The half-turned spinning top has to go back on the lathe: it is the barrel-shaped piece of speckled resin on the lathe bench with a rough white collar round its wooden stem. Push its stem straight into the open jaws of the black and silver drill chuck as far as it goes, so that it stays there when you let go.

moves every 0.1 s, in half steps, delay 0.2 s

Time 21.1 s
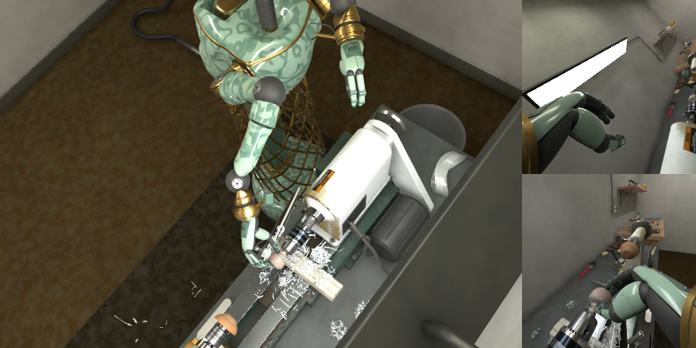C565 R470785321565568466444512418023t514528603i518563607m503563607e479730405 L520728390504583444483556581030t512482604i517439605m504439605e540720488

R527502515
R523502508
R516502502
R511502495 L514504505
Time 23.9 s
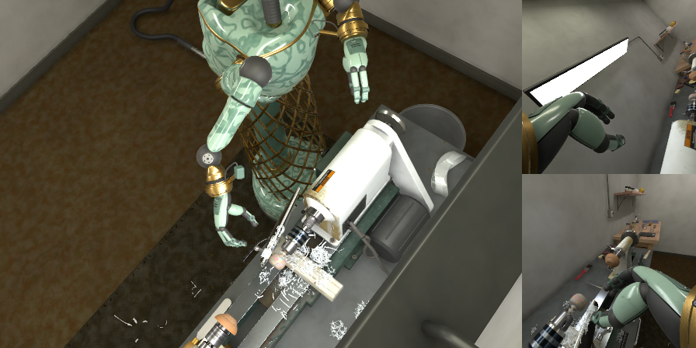C565 R455770332565569468446512417038t512514604i518565606m503565605e467721408 L522728392503583444483556581030t512482604i517439605m504439605e538719486

hold
R499500506
hold
hold
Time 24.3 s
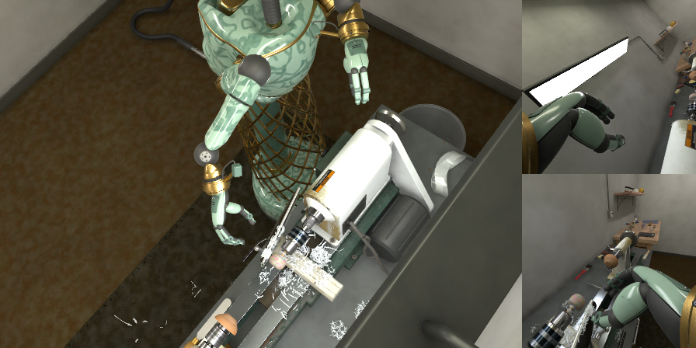C565 R455770332565569468446512417038t512514604i518565606m503565605e467720408 L522728392503583444483556581030t512482604i517439605m504439605e538719486

hold
hold
hold
hold
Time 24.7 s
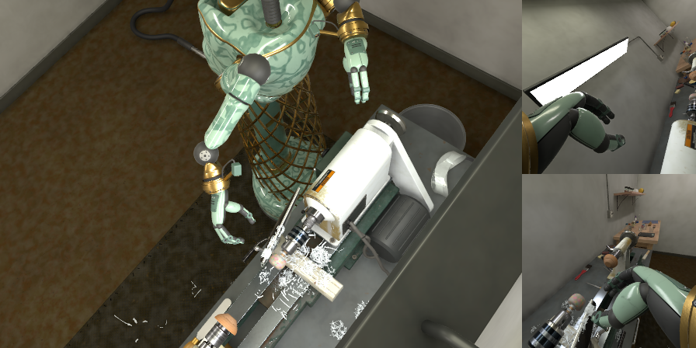C565 R455770332565569468446512417038t512514604i518565606m503565605e467720408 L522728392503583444483556581030t512482604i517439605m504439605e538719486

hold
hold
hold
hold
